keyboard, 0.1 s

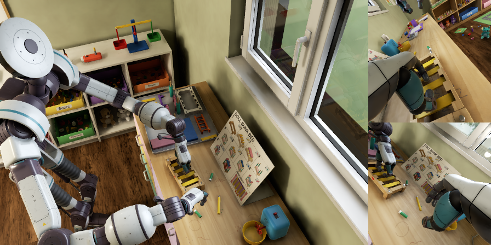R -12 1356 806, 12 98 13, 66 -18 73, 40, tips 22 27 153, 34 88 154, 9 88 154. L -76 1525 1138, -1 99 -10, -45 8 89, 13, tips 24 -33 132, 26 -79 135, 9 -55 79. Base. Camera 1564, -3 71 70, 100 5 0

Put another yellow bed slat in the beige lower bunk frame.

R> x1 L> r6 z3
